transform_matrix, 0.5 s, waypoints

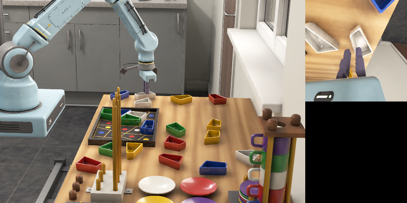R 509 252 45, 0 0 -100, -33 94 0, 13. Base. Camera 633 -1724 678, -5 94 -33, 100 5 1
matrix: -0.943 -0.332 0.002 0.509 -0.332 0.943 0.002 0.252 -0.002 0.001 -1.000 0.045; gripper: 0.013
base: 0.000 0.000 0.000

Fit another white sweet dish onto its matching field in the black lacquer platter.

matrix: -0.944 -0.331 0.001 0.510 -0.331 0.944 0.002 0.249 -0.002 0.002 -1.000 0.026
